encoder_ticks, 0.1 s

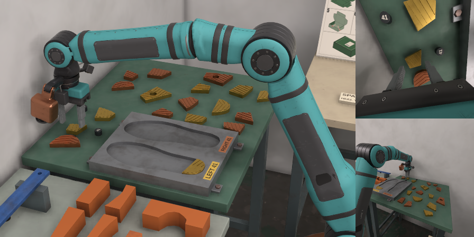R joints -12 22 79 0 79 -83, 857 162 41, 0 0 -100, -100 -8 0, 53. Camera -86 1304 930, 40 -76 -52, -89 -46 -1
1917,2295,2946,2049,2950,1103,53

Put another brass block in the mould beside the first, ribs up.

1917,2295,2949,2049,2946,1103,53
